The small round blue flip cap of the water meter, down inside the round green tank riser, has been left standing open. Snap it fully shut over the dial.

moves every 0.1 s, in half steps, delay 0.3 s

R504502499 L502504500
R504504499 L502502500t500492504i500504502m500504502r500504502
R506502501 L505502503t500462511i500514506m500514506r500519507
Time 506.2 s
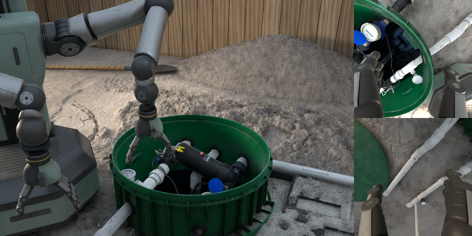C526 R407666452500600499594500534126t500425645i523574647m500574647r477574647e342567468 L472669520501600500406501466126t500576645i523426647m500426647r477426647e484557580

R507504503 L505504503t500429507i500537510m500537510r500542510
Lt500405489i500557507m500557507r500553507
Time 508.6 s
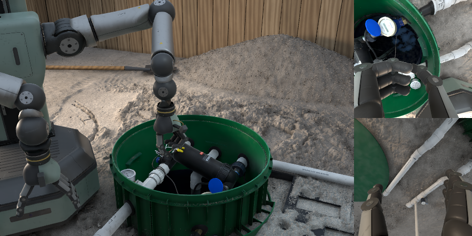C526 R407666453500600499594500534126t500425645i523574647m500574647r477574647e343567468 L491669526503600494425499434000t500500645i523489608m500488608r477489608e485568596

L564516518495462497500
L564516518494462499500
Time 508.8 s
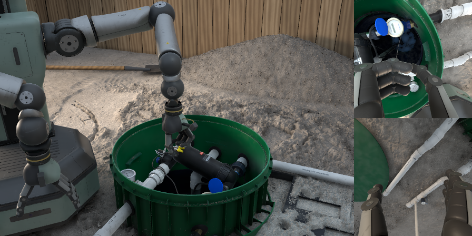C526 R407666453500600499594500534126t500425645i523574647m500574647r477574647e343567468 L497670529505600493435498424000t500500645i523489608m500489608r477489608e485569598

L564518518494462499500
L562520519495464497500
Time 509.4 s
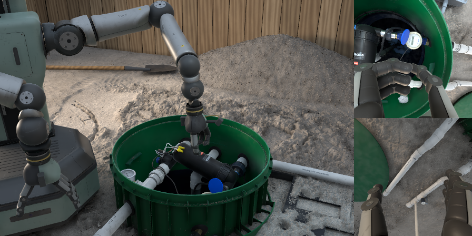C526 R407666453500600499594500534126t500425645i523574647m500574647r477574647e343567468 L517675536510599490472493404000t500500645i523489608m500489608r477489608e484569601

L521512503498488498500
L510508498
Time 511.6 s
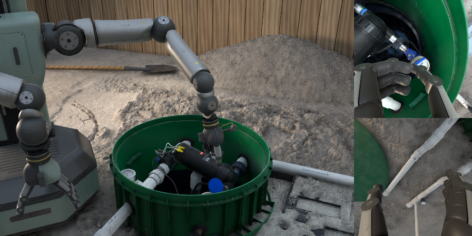C526 R407666453500600499594500534126t500425645i523574647m500574647r477574647e343567468 L533694544519598489528484405000t500500645i523489608m500489608r477489608e485585601

L498550490495462497500
L493542485495466497500
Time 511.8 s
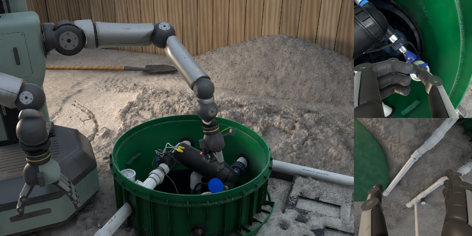C526 R407666453500600499594500534126t500425645i523574647m500574647r477574647e343567468 L534700544521597490541482411000t500500645i523489608m500489608r477489608e485590601

L487524480498478498500
L484508473
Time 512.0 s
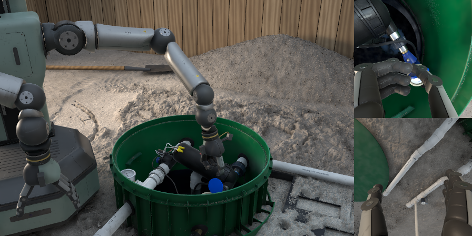C526 R407666453500600499594500534126t500425645i523574647m500574647r477574647e343567468 L533705543523597491553480418000t500500645i523489608m500489608r477489608e484596600

L478496468
L474496465
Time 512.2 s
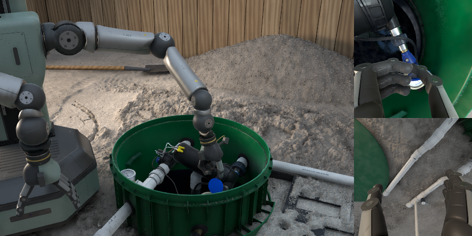C526 R407666453500600499594500534126t500425645i523574647m500574647r477574647e343567468 L531708541524597492561478423000t500500645i523489608m500489608r477489608e484599600

L473502461
L475512463
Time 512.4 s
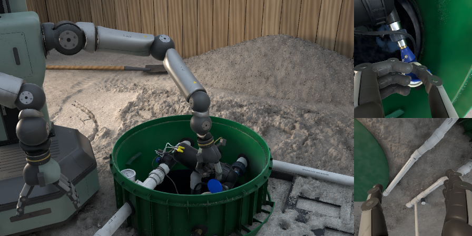C526 R407666453500600499594500534126t500425645i523574647m500574647r477574647e343567468 L529707538525597492561478424000t500500645i523489608m500489608r477489608e484600599

L476522465
L479528472
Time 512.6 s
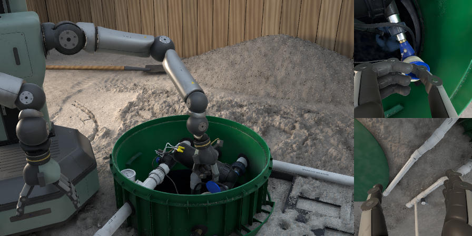C526 R407666453500600499594500534126t500425645i523574647m500574647r477574647e343567468 L526706534525597492561478424000t500500645i523489608m500489608r477489608e484602598

L485530479
L490528484
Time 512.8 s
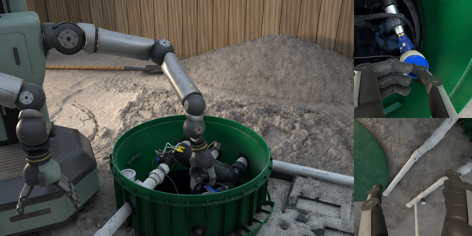C526 R407666453500600499594500534126t500425645i523574647m500574647r477574647e343567468 L523708530525597492561478423000t500500645i523489608m500489608r477489608e483605596

L495522489
L498518492
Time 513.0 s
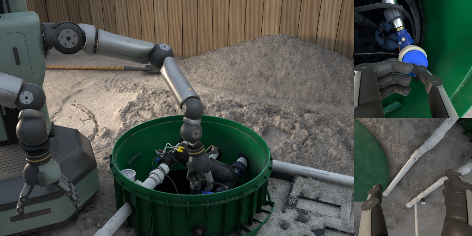C526 R407666453500600499594500534126t500425645i523574647m500574647r477574647e343567468 L521711528525597492561478423000t500500645i523489608m500489608r477489608e482609595

L499516496
L500518500
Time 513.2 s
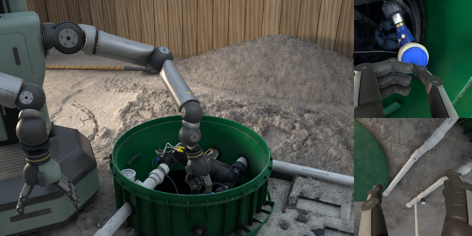C526 R407666453500600499594500534126t500425645i523574647m500574647r477574647e343567468 L520713527525597492561478423000t500500645i523489608m500489608r477489608e482611594

L502516502
L500520502
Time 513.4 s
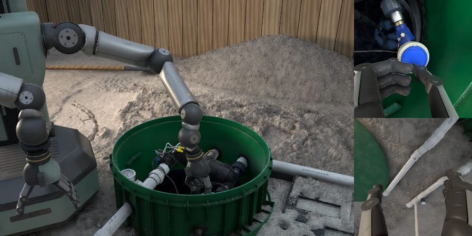C526 R407666453500600499594500534126t500425645i523574647m500574647r477574647e343567468 L519714526525597492561478423000t500500645i523489608m500489608r477489608e482612594

Lt500501502
hold
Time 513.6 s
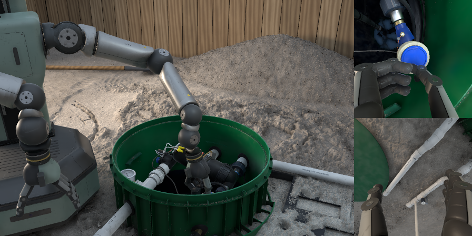C526 R407666453500600499594500534126t500425645i523574647m500574647r477574647e343567468 L520714526525596492561478424000t500499644i523489608m500489608r477489608e481612594

Lt500502503
Lt500503503
L499516504t500504503
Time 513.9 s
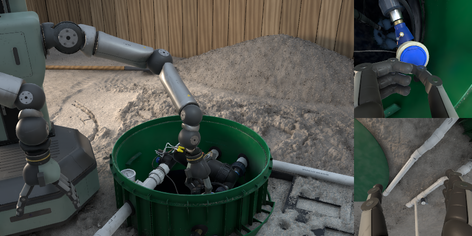C526 R407666453500600499594500534126t500425645i523574647m500574647r477574647e343567468 L520714526525596491561477424000t500498644i523489608m500489608r477489608e481612593

L497500505t500505503
L497476507t500505503
L495442507t500502501
L492416508t500499499
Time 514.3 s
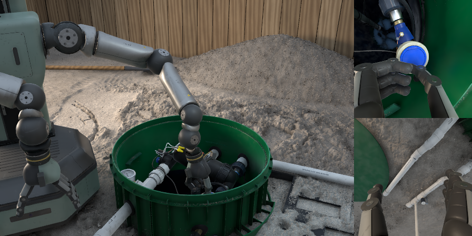C526 R407666453500600499594500534126t500425645i523574647m500574647r477574647e343567468 L520714526525597492561478424000t500498644i523489608m500489608r477489608e482611594

L489412513500500502500
L484414518
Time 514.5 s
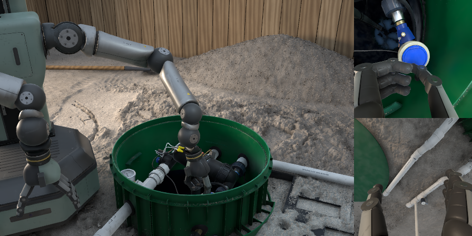C526 R407666453500600499594500534126t500425645i523574647m500574647r477574647e343567468 L519709527525597492561478424000t500501646i523489608m500489608r477489608e483606596

L482416519
L482424520
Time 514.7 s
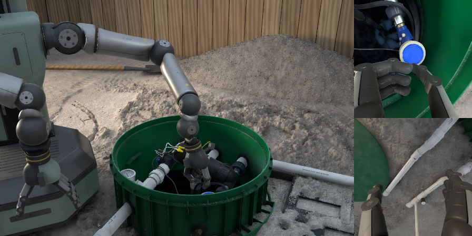C526 R407666453500600499594500534126t500425645i523574647m500574647r477574647e343567468 L518699528525596492561478424000t500501646i523489608m500489608r477489608e484597598

L485446516
L490464510
